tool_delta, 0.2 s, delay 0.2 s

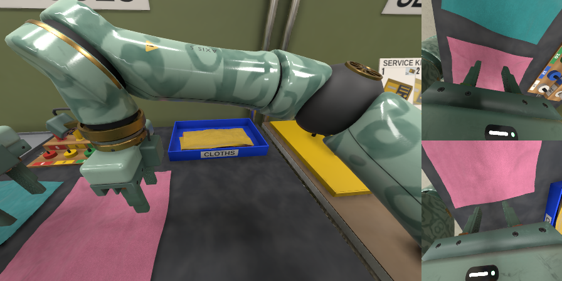R -118 227 156, 0 100 0, -9 0 100, 46. L -328 227 135, 1 100 0, -10 0 100, 46. Base. Head -6 36. Camera 316, 0 58 81, 100 0 0

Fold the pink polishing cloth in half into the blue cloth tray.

R501501540500500501500 L502503540500500501500 B500500500
